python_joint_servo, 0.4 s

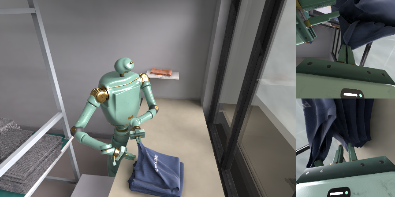R joints 8 50 -16 100 108 -46 -127, 489 -269 901, 56 68 -48, -41 -27 -87, 16. L joints 51 -8 -79 83 -6 -65 88, 505 -217 996, 83 -50 -24, 52 85 0, 3. Torso joints 361. Base. Camera 1209 -857 1877, -62 63 -47, 71 70 1
right.servo_j([0.139, 0.880, -0.278, 1.748, 1.888, -0.800, -2.215])
right.gripper.move(0.016)
left.servo_j([0.888, -0.135, -1.385, 1.447, -0.106, -1.140, 1.529])
left.gripper.move(0.003)
torso.move(0.361)
base.move(0.000, 0.000, 0.000)

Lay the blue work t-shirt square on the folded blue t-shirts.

right.servo_j([0.154, 0.863, -0.307, 1.766, 1.828, -0.780, -2.171])
left.servo_j([0.889, -0.133, -1.385, 1.450, -0.104, -1.141, 1.527])
left.gripper.move(0.005)
